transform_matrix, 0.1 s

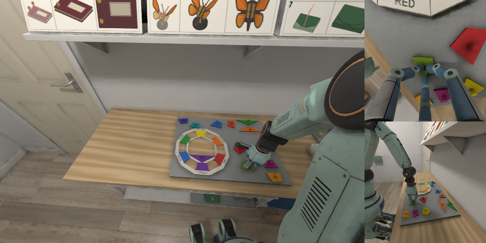R 304 -172 41, 0 0 -100, 47 -88 0, 7, tips 0 -12 146, 9 5 146, -11 6 146. Base. Camera 55 200 660, 68 -9 -72, -13 -99 0
matrix: 0.882 0.471 -0.003 0.304 0.471 -0.882 -0.002 -0.172 -0.003 0.001 -1.000 0.041; gripper: 0.007; thumb: 0.000 -0.012 0.146; index: 0.009 0.005 0.146; middle: -0.011 0.006 0.146
base: 0.000 0.000 0.000

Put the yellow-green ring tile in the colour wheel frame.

matrix: 0.882 0.471 -0.003 0.304 0.471 -0.882 -0.002 -0.172 -0.003 0.001 -1.000 0.048; gripper: 0.000; thumb: 0.000 0.003 0.138; index: -0.011 -0.006 0.132; middle: 0.009 -0.006 0.133
